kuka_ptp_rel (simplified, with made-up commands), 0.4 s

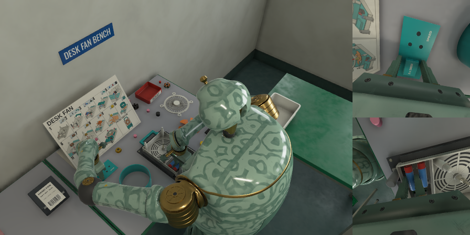R joints 53 23 -82 119 91 -122 42, 305 -49 39, 0 0 -100, 100 0 0, 17. L joints 81 27 -101 61 109 -80 -32, 572 230 20, -1 0 -100, -100 0 1, 50. Torso joints 330. Base. Camera -158 519 1231, 42 -50 -76, -77 -64 0

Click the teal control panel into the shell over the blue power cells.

R: GRIP(8.2)
L: PTP_REL {A1 -0.07, A2 0.07, A3 0.02, A4 0.03, A5 -0.06, A6 0.07, A7 -0.01}
L: GRIP(22.6)
